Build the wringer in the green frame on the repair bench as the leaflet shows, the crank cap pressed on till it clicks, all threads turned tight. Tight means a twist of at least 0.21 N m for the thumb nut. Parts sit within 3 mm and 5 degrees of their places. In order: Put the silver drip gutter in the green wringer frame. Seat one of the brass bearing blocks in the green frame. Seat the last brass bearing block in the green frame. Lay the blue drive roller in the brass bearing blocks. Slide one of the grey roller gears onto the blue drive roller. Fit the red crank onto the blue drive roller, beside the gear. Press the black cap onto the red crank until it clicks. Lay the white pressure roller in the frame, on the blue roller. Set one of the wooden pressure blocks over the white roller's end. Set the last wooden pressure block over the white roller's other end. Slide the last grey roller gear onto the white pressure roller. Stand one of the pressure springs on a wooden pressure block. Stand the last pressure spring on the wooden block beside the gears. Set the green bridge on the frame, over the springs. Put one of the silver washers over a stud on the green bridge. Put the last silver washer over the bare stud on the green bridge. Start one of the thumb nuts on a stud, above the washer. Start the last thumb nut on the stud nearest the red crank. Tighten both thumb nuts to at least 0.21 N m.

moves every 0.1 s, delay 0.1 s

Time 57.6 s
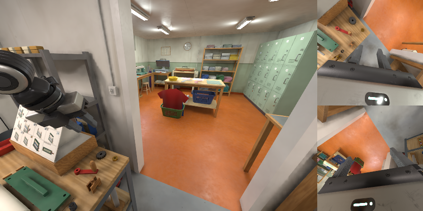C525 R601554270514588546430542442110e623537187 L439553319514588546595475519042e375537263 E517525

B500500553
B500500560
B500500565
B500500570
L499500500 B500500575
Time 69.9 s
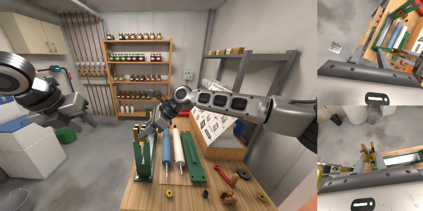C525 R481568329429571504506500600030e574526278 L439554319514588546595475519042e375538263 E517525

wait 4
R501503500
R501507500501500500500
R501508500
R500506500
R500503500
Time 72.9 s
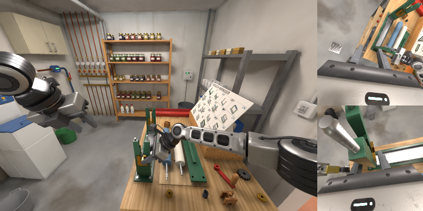C524 R482603329429571505506499600042e572547279 L439554319514588546595475519042e375538263 E517525

R504496500
R511489499
R520480499
R527473498
R534468497500500498500
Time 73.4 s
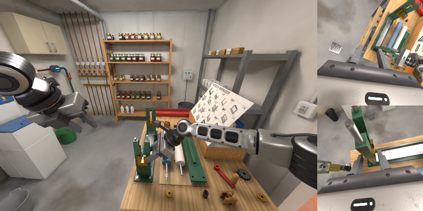C524 R489596329429571505506499600042e579542277 L439554319514588546595475519042e375538263 E517525

R540467494501502496500
R545470488503503493500e536465480
R549475480504504491500e538464474
R551480475504504490500e537464468
R552483472504505489500
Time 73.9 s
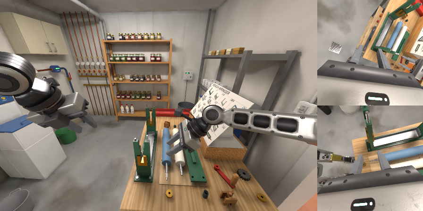C524 R514581321440579513511492599042e599525265 L439554319514588546595475519042e375538263 E517525

R552484471504506487500
R553485471504506486500
R553485471505506486500
R553486470505506486500e523482452
R553485470505506485500e521486450
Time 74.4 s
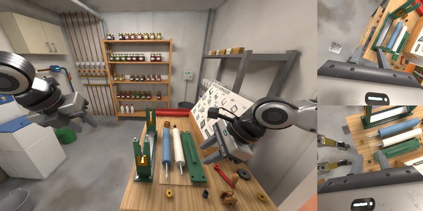C525 R542572305462589527519479596042e614511240 L439554319514588546595475519042e375538263 E517525

R554485470505506485500e519494449
R554485470505507485500e518502448
R554485470505507486500e516510447
R554485470505506486500
R554484470504506486500
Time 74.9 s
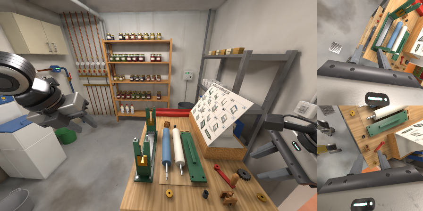C524 R570564288489591539523464590042e623515212 L439554319514588546595475519042e375538263 E517525

R554484471504506487500
R553484471504505488500
R549486472503505490500
R541488475502504492500
R531491481501503494500
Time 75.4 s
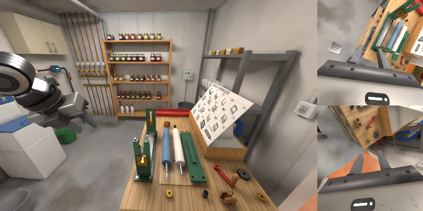C524 R596556273510588546523453585042e624535190 L439554319514588546595475519042e375538263 E517525

R520494488500502496500
R511496494500501497500
R505498498
R502500499
hold
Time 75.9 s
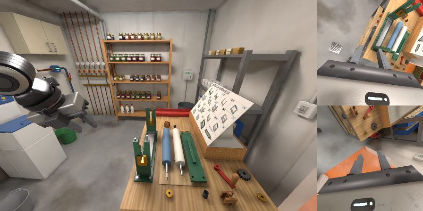C524 R601554269514587547523451584042e624539187 L439554319514588546595475519042e375538263 E517525

hold
B500500495
B500500481
B500500463
R501500499 L501500500 B500500449
B500500444
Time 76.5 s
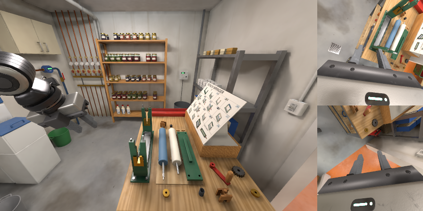C525 R602554269514587546523451584042e623539184 L439554319514588546595475519042e376538265 E517525

L501500500 B500500448
B500500461
B500500480
R499500501 L499500500
L498500500
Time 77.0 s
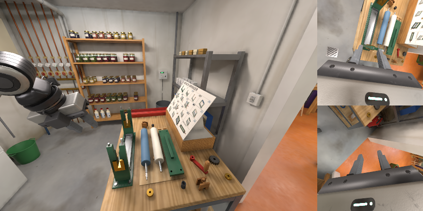C524 R602554269514587547523451584042e623539187 L439554319514588546595475519042e375537263 E517525

hold
hold
hold
L507510510498500500500
L514521521497501500500
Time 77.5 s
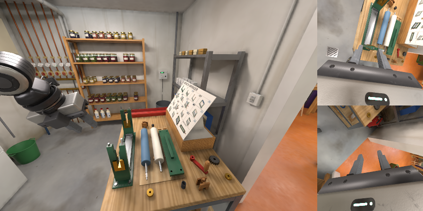C524 R601554269514587546523451584042e624539187 L439554319514588546595475519042e375538263 E517525

L521531531494502500500
L525537537493503500520
L527540540492503499500
L528540539491503499500
L528540539490503499500e532486543
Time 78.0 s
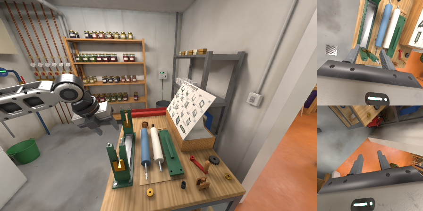C524 R601554269514587546523451584042e624539187 L452572338516593533596477518062e385528282 E517525

L528541539490503499500
L527541539490503499500
L527542538490504499500
L527542537491504499500
L525542534492503499500
